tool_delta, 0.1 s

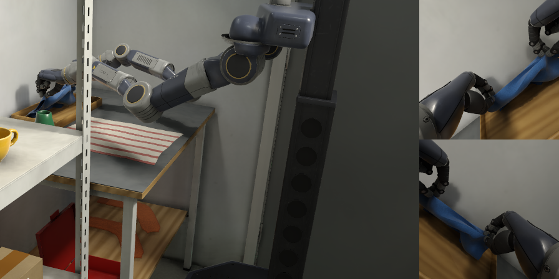R -476 478 1790, -46 89 4, -88 -46 8, 0, tips 16 44 122, 23 57 125, 6 55 123, -10 43 56, -22 42 51. L -518 479 1614, -42 89 18, 82 46 -34, 0, tips 18 -45 121, 23 -57 125, 6 -55 124, -10 -43 56, -22 -42 51. Base. Camera 569, 3 34 94, 99 -10 0

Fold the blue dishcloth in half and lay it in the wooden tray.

R503474510505501499500t501513494i498489496m500494497r500500500l500500500 L502526509494499500501t500486494i498511496m499508496r500500500l501501500 B500500500
